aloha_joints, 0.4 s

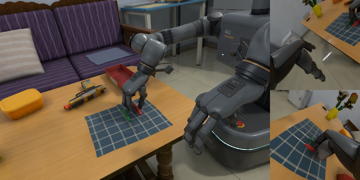R joints 77 25 -53 74 -132 76 -134, 632 101 479, 3 1 -100, 97 24 4, 12, tips 16 30 124, 25 59 125, 6 58 125, -14 43 56. L joints 24 129 -22 129 98 -42 42, 510 376 566, 0 0 -100, -100 -6 0, 96, tips 17 13 122, 29 -106 123, 6 -107 125, -18 -107 121. Torso joints 102. Base. Camera 720 625 862, -15 -85 -50, -96 24 -11
[0.414, 2.256, -0.388, 2.245, 1.715, -0.726, 0.739, 1.00, 0.017, 0.013, 0.122, 0.029, -0.106, 0.123, 0.006, -0.107, 0.125, -0.018, -0.107, 0.121, 1.351, 0.441, -0.933, 1.292, -2.298, 1.322, -2.344, 0.12, 0.016, 0.030, 0.124, 0.025, 0.059, 0.125, 0.006, 0.058, 0.125, -0.014, 0.043, 0.056, 0.102, 0.000, 0.000, 0.000]

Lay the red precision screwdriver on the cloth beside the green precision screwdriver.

[0.414, 2.256, -0.388, 2.245, 1.715, -0.726, 0.740, 1.00, 0.017, 0.013, 0.122, 0.029, -0.106, 0.124, 0.006, -0.106, 0.125, -0.018, -0.107, 0.121, 1.338, 0.437, -0.944, 1.293, -2.306, 1.308, -2.337, 0.00, 0.017, 0.044, 0.120, 0.024, 0.053, 0.123, 0.006, 0.051, 0.122, -0.013, 0.043, 0.056, 0.102, 0.000, 0.000, 0.000]
